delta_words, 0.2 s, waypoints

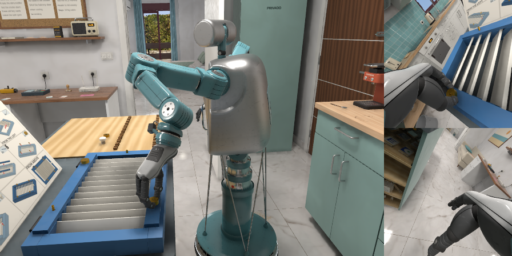R 84 545 1726, 7 100 -2, -96 8 28, 96, tips 15 -12 123, 21 106 124, 4 106 125. L -108 392 589, 0 100 0, 49 0 87, 17, tips 17 -29 124, 22 -62 125, 4 -62 125. Base. Camera 1340, -1 33 94, 100 2 0

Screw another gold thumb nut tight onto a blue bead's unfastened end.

R right 0 L up 1 near 1 cw 28 close 15t501482495i499512496m500507497
